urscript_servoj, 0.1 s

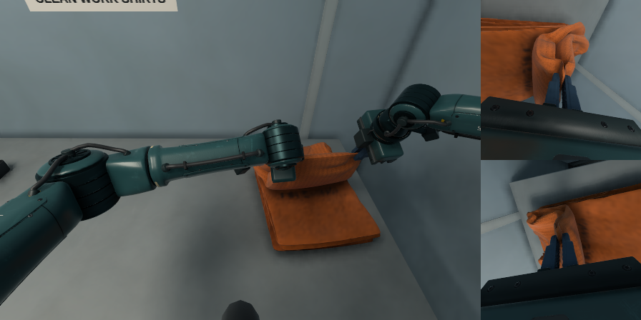R joints 101 54 -111 94 -105 56 -50, 587 -302 1007, 48 0 -88, -87 -11 -48, 7. L joints 75 3 -84 84 33 -77 -5, 563 -100 1005, 68 -16 -72, 73 9 68, 6. Torso joints 446. Base. Head 0 40. Camera 114 0 1384, 77 0 -64, 0 -100 0
servoj([1.7674, 0.9387, -1.9431, 1.6421, -1.8342, 0.9806, -0.8646]) # right
rq_move(239) # right
servoj([1.3009, 0.0514, -1.4614, 1.4691, 0.5730, -1.3388, -0.0865]) # left
rq_move(240) # left
set_torso([0.446])
set_base([0.000, 0.000, 0.0000])
set_head([0.0005, 0.6993])

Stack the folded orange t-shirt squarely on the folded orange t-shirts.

servoj([1.7557, 0.9430, -1.9516, 1.6499, -1.8015, 1.0162, -0.8818]) # right
rq_move(245) # right
servoj([1.2789, 0.0412, -1.4596, 1.4771, 0.5997, -1.3694, -0.0756]) # left
rq_move(246) # left
set_base([0.000, 0.000, 0.0003])
